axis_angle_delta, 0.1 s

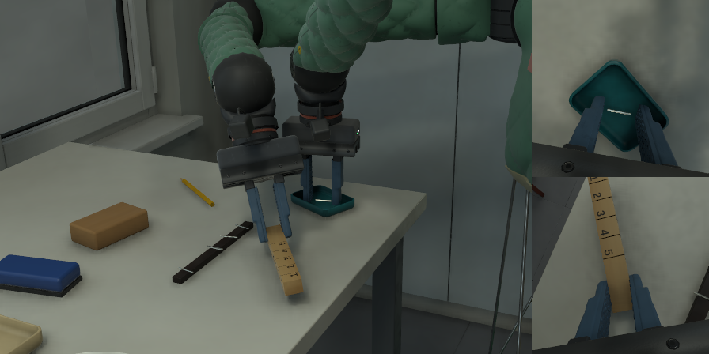R 649 154 786, -6 51 -86, 99 -8 -12, 21. L 539 3 766, 0 0 -100, 87 -49 0, 35. Camera 840 1074 1218, -18 -92 -35, -98 21 -4

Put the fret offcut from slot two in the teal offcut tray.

right position: 0.0 0.0 0.0; rotation: 0.98 0.06 0.18 0.1; gripper: 0.0
left position: 0.0 0.0 0.9
